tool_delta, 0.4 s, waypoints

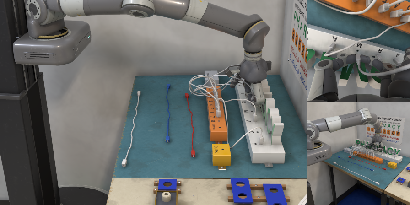R 329 786 1593, 6 100 7, -19 -5 98, 6, tips 0 -18 157, 30 126 156, 0 12 160, -30 125 157. Base. Camera 1660, -1 44 90, 100 3 0

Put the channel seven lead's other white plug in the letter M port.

R505496512500496498494t500516490i500501499m500474482r500501499 B500500500
